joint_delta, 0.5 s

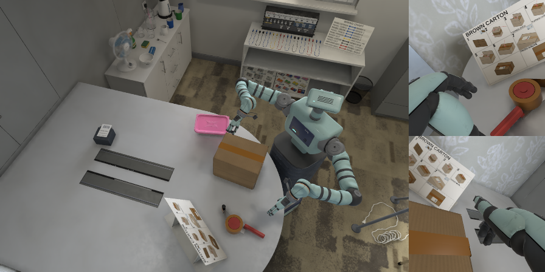R joints 76 77 -42 121 101 -94 97, 462 -201 1373, 17 20 -96, 99 -4 17, 0, tips 54 80 67, 19 57 82, 4 58 86. L joints 70 77 -48 101 95 -83 88, 544 296 1322, 14 -25 -96, -96 -28 -6, 81, tips 13 9 103, 18 -88 104, 3 -88 105. Torso joints 435. Base. Camera 1124 555 2758, -29 -49 -82, -85 53 -2

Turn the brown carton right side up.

R500500500499499500500500t500500500i500500500m500500500 L575513513676545436574500t501507498i500494498m500494498 B500500500
